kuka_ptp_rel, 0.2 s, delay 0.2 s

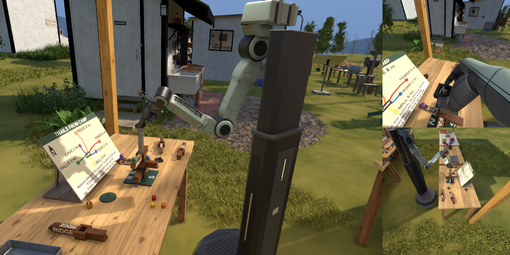R joints -69 13 112 -49 -105 103, 421 417 331, 38 39 -84, 72 -70 0, 25, tips 21 25 149, 20 84 150, 9 53 80, -14 50 70. Torso joints 760. Base. Camera -691 957 740, 74 -58 -33, -61 -79 5

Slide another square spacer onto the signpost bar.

PTP_REL {A1 -0.06, A2 -0.03, A3 -0.21, A4 0.02, A5 0.11, A6 0.21}
GRIP(9.4)
SET_thumb({thumb_x -1.0, thumb_y -3.4, thumb_z 0.8})
SET_index({index_x -1.2, index_y 3.2, index_z 0.1})
SET_middle({middle_x -1.0, middle_y 0.0, middle_z 1.0})
SET_ring({ring_x 0.0, ring_y -0.8, ring_z 2.3})
